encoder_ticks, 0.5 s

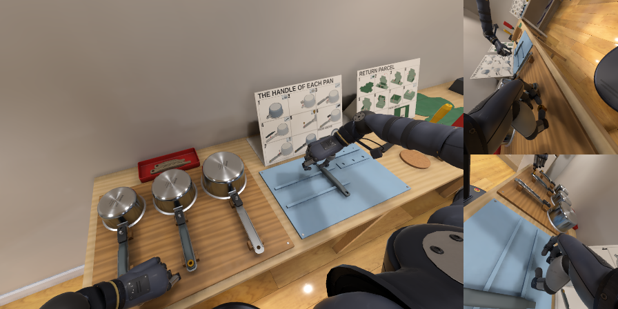R joints 65 82 -88 78 133 -66 -103, 431 -490 852, 8 0 -100, 18 98 2, 16, tips 17 25 107, 17 69 108, 7 43 74, -10 40 66, -21 40 59. L joints 7 53 -49 139 43 -53 -32, 295 88 821, 31 -6 -95, 1 100 -6, 5, tips 17 -32 107, 18 -59 108, 7 -45 63, -10 -43 56, -22 -42 51. Torso joints 689. Base. Head -23 46. Camera 124 -32 1402, 64 -27 -72, -39 -92 0
2791,2986,1048,2930,3566,1298,873,16,17,25,107,17,69,108,7,43,74,-10,40,66,-21,40,59,2133,2656,1493,3635,2537,1446,1680,5,17,-32,107,18,-59,108,7,-45,63,-10,-43,56,-22,-42,51,689,0,0,2048,1787,2569

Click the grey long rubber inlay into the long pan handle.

2796,2959,990,2747,3610,1144,632,16,17,25,107,17,69,108,7,43,74,-10,40,66,-21,40,59,2133,2656,1493,3635,2538,1446,1680,0,18,-37,104,19,-53,105,7,-45,63,-10,-42,56,-21,-42,51,689,0,0,2048,1786,2568
